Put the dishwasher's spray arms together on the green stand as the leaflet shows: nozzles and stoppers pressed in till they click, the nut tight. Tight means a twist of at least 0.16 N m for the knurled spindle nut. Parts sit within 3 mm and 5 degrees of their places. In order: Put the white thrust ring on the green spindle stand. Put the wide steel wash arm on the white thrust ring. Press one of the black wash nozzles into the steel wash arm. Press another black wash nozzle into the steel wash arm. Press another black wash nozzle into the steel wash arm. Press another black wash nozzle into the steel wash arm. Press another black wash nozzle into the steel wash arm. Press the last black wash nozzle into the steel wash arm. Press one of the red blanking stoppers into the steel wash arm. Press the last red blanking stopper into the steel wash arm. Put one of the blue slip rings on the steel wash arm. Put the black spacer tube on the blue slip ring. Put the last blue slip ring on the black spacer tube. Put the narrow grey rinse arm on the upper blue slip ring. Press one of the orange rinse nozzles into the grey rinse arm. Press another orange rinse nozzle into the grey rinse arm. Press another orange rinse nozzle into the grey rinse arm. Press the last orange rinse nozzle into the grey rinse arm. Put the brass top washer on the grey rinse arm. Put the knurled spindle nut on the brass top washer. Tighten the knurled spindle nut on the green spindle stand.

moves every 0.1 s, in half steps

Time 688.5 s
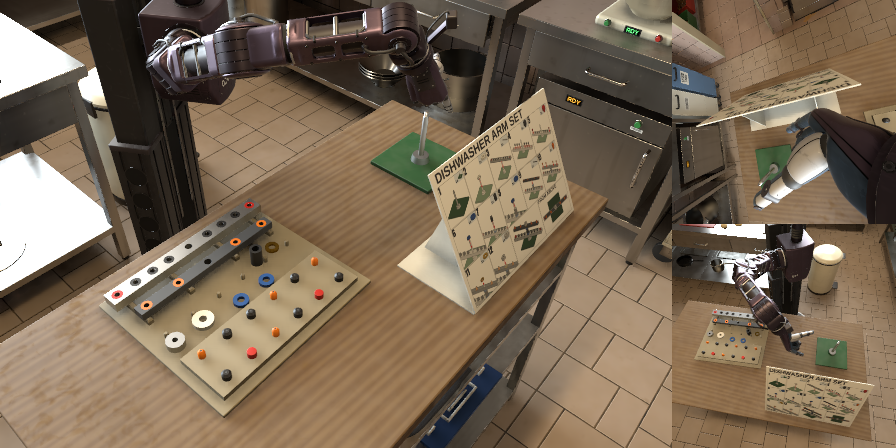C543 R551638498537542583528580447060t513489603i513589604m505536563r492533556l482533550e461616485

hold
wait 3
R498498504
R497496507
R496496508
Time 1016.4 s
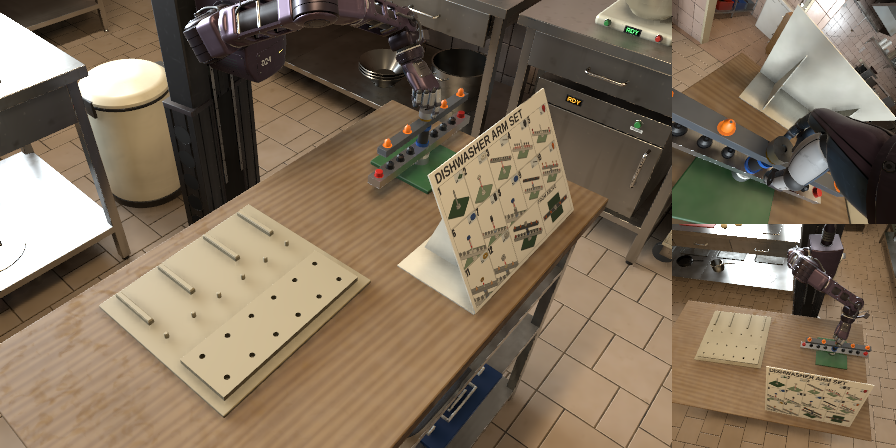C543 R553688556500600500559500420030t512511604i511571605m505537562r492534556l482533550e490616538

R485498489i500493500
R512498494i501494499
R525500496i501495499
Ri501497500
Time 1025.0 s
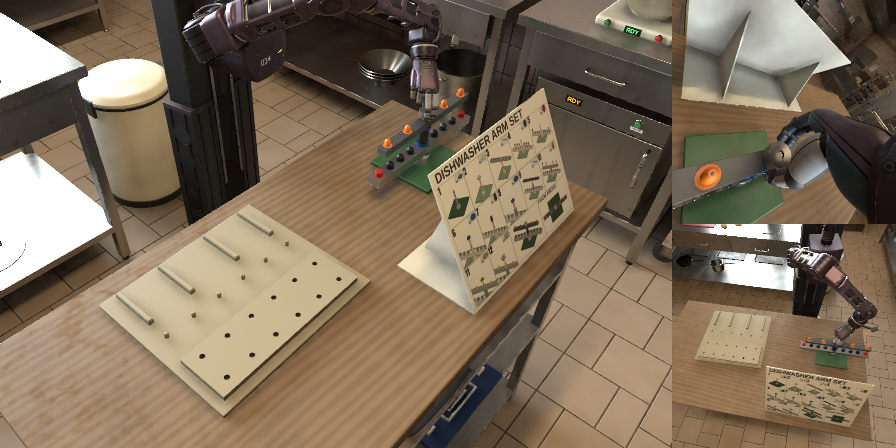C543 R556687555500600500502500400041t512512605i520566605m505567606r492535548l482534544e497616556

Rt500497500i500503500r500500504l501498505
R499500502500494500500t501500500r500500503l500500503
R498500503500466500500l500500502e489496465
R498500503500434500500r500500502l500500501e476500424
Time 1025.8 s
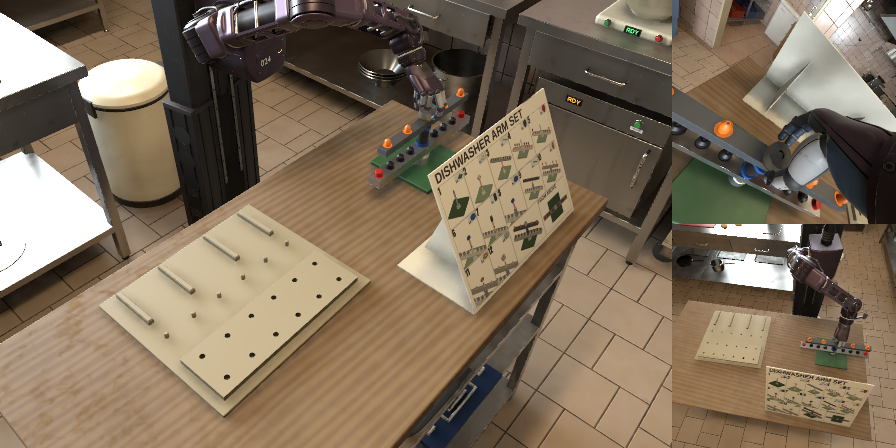C543 R556687555500600500571500430043t513511604i520567605m505567606r492534555l482534549e489616536

R498498503500412500500r500499501e461542408
R497500500500412500500
R498500499501412498500
R499500502500410500500l501499501
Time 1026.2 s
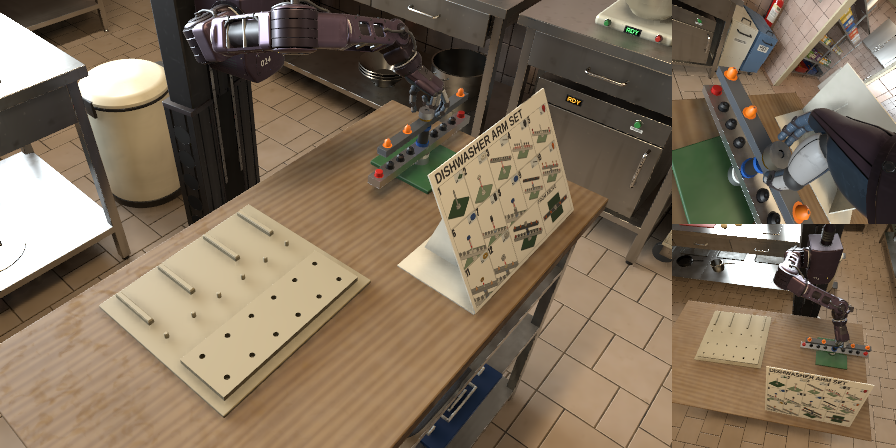C543 R555687555500600499599500484043t513511604i520567605m505567606r492534555l482533549e481623521

R498500503502410501500
R499500502502410501500
R500500500503412500500
R502500501501416498500
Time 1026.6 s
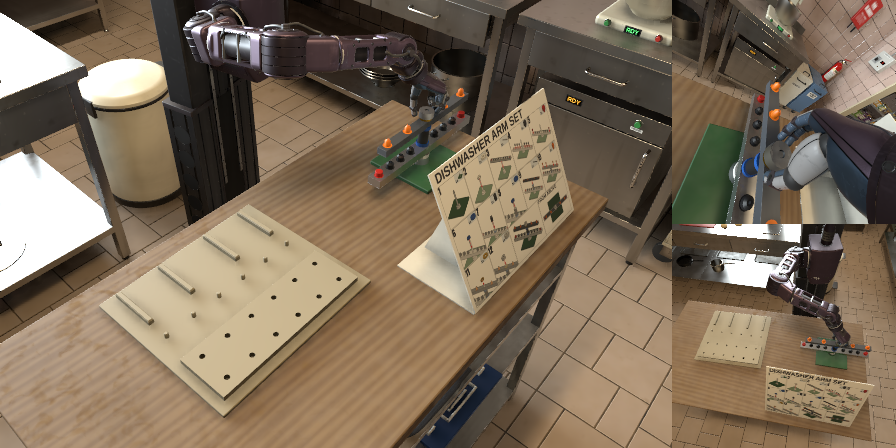C543 R555687555500600500590500544043t513511604i520567605m505567606r492533555l482533550e477631513

R500500503501444498500
R499500504500474500500
hold
hold
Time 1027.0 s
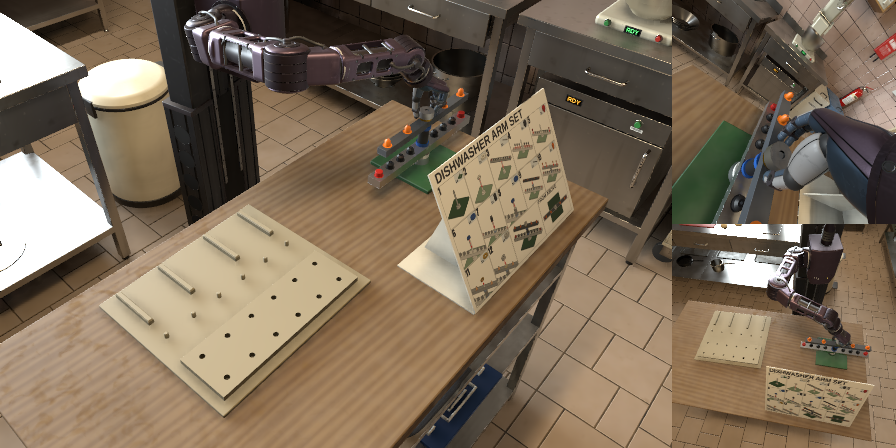C543 R555687555500600500580500560043t513511604i520567605m505567606r492533555l482533550e478637512

hold
Rt500505500i500495500m500494500
hold
Rt500505500i500495500m500494500
Rt500504500i500495500m500494500
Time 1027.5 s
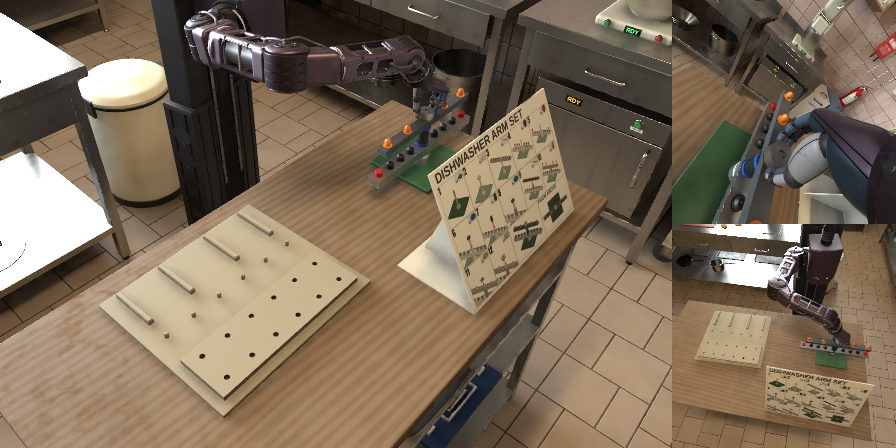C543 R555688555500600500580500559034t513516605i520562605m505562606r492533555l482533550e478637512

Rt500504500i500496500m500499499
Rt500504500i500495500m500500499
Rt500501500i499500500m500498499
Rt500510498i499495499m500492498r500500499l500500499
Rt501519495i499490498m500488497r500500497l500500498
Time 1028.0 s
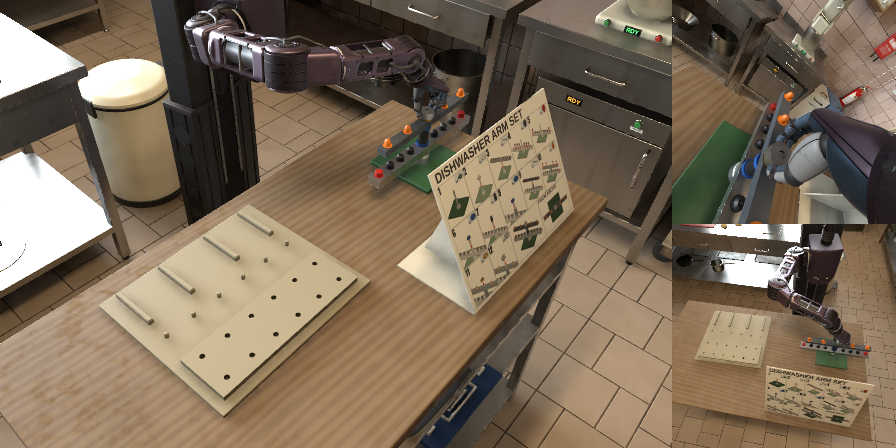C543 R555688555500600500580500559028t513519605i520560605m505560605r492533555l482533550e478637512

Rt502522493i499488497m499487496
R499498502500520500500t502523493i498488497m499486496l501500498e498478503
R499498502500554500500t502523492m499486495r500500498l501501498
R500498503500580500500t503525491i498487496m500484494r500500498
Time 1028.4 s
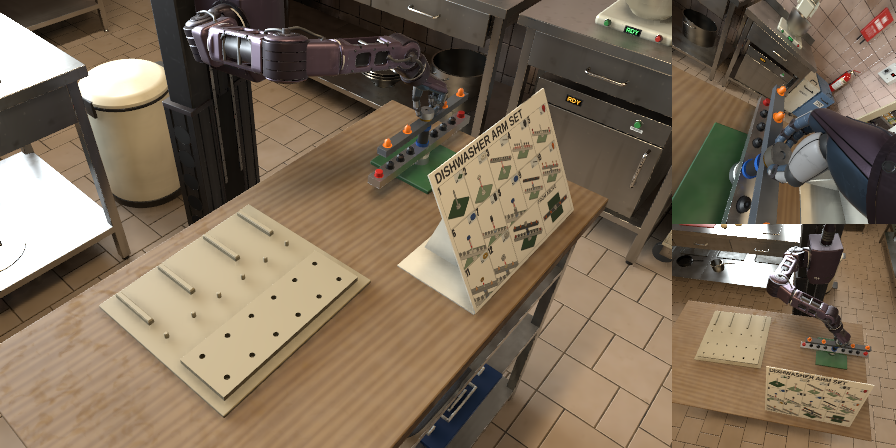C543 R555688555500600500592500540026t511520604i520558605m505560605r492533552l483533547e477633512

R500498500500590500500r500500498l500500498
R500498500498586499500t506526491r500500498l500500498e515442541
R501498498498556499500t509526491m498483494r500500498
R500498497498524499500
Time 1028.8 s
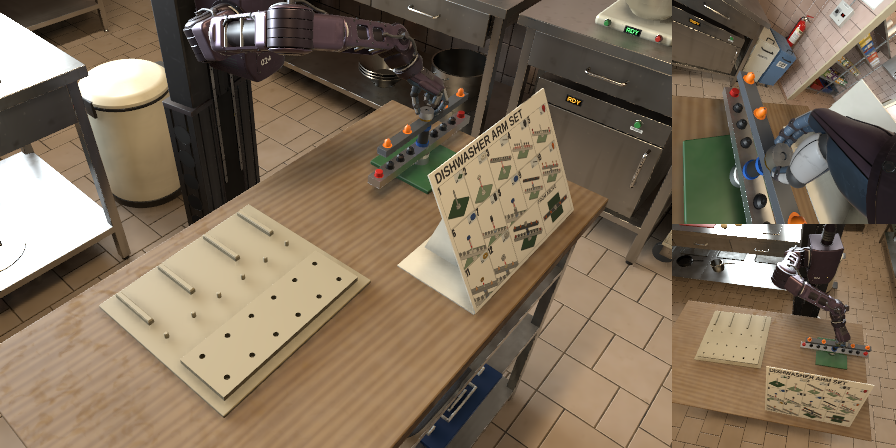C543 R555688556500600500600500495026t507520604i521556605m506561605r492533550l482533545e479622519

Rt512526491r500501498l500501498
hold
Rt514526491i497489497
R498498496500522500500
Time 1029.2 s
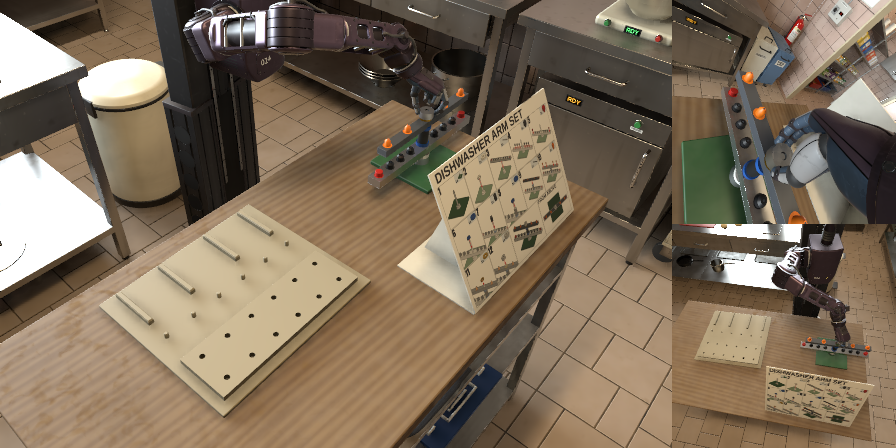C543 R555688556501600500600499494026t507520604i521557605m506561606r492534548l482534543e479622519

R498498496502550501500t515527491r499501499l500501500
R499498494500552500500e519484531
R500498493499532502500t516527490m498481493
R497498488497512500500t504523491i498489497m498477492r500501500
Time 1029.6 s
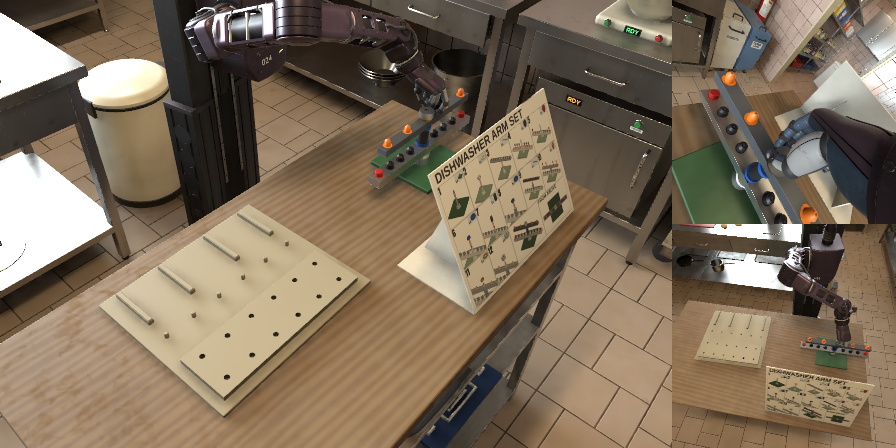C543 R557688557500600500595500470006t525536600i519551604m506558605r491535547l482535543e482620524

Rt493514494i499491497m499482494
Rt491506498i499492497m499484494
R487498493t493503500m498485494
R494498505t492493504i499500500m498493497r500500501l500500501
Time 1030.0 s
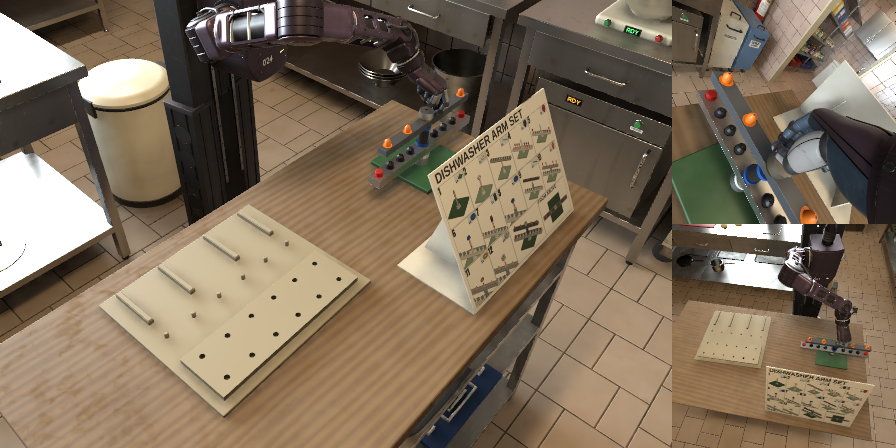C543 R557687557501600500595499469000t523544597i520549604m506556606r491536547l482535543e483620524

R500492517t491475507i500513502m499506499r500499503l501498503
R500480520t490466507i501520502m500515500r500498507l500499504
R499464519t491464505i501519501m500517500r500499504l500499503
R496450512t495477501i500511500m500510500
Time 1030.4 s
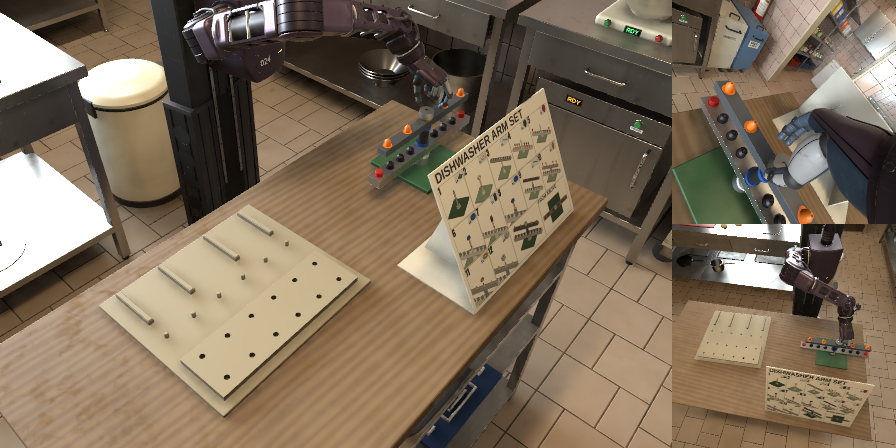C543 R557683559500600500595499468047t513510605i520569606m505571605r492534553l482534547e484618527

R485444507502502501500t498492500r500500502l500500501
R453440503500504500500t500499500l500500501e460454491
R421442500500506500500l500500501e441446482
R402444499500508500500r500500501l500500501
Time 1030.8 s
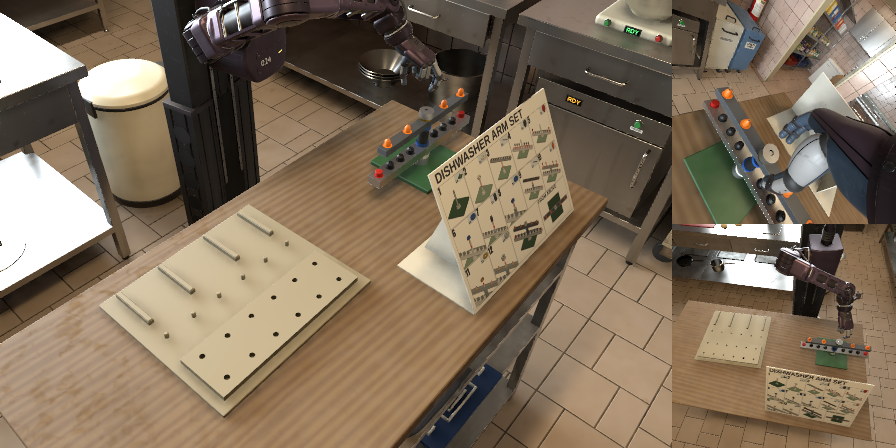C543 R547671560501600500594499465053t513506604i520572606m505572605r492534555l481534548e477610525

R400448499499508502500t500501500
R401450500499508502500
R410454502500508503500l501499501
R426462501500506503500e439470488
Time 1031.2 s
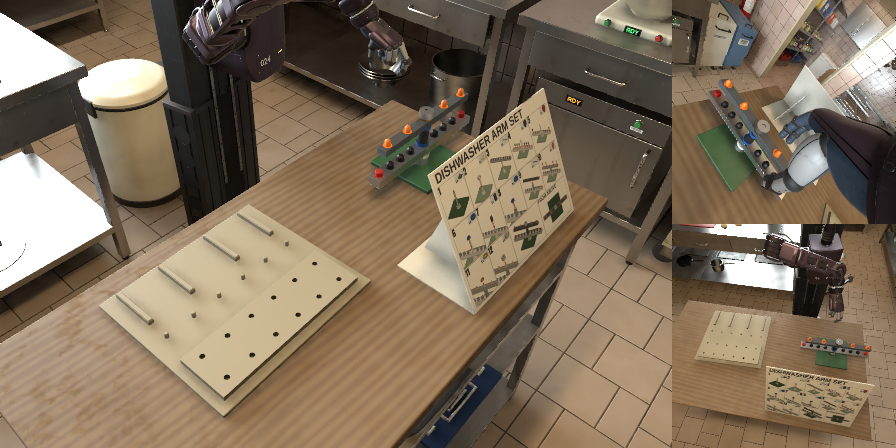C543 R528662559501600500591499460052t513507604i520572606m505572605r492534555l482533549e462602521

R443472501500506503500
R469486502
hold
hold
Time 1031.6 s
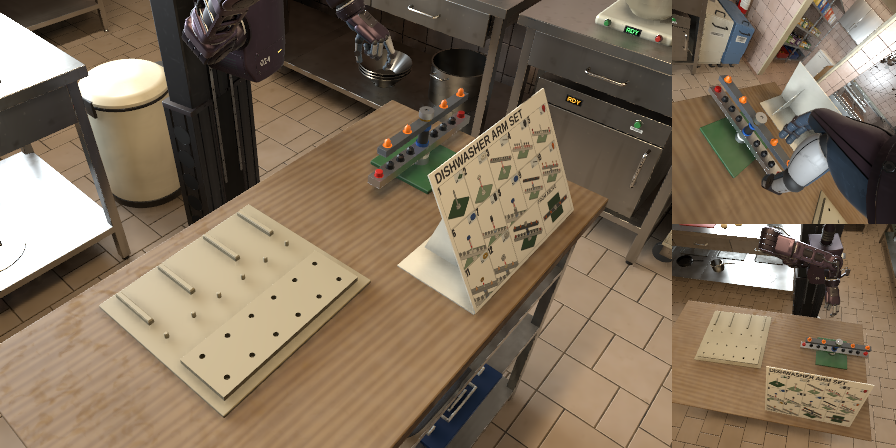C543 R522659559500600500591500458052t513507604i520572606m505572605r492534555l482533550e456599520

hold
hold
hold
hold
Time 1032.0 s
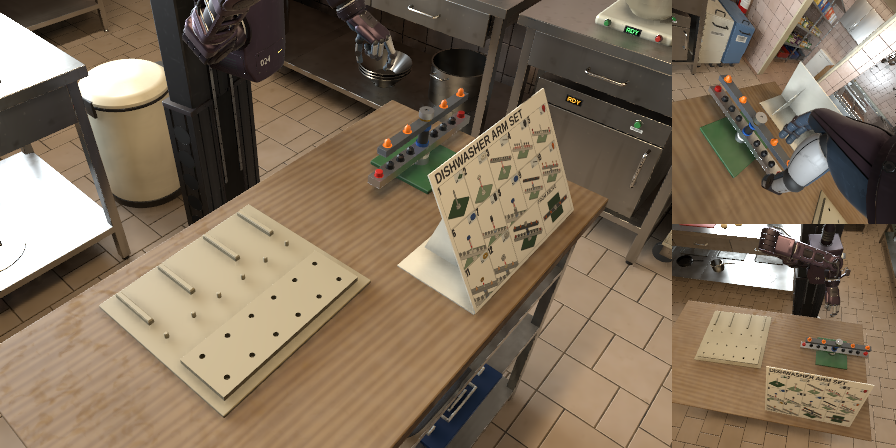C543 R523659559500600500591500458052t513507604i520572606m505572605r492534555l482533550e456599520

hold
hold
hold
hold
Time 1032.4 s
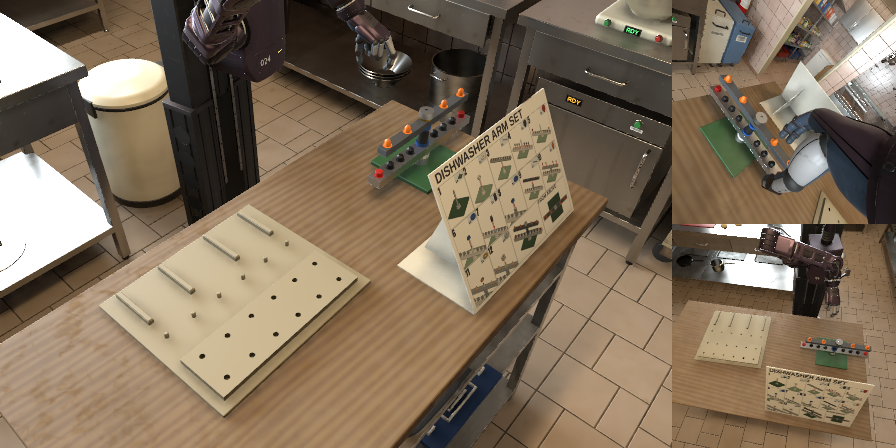C543 R523659559500600500591500458052t513507604i520572606m505572605r492534555l482533550e456599520

done
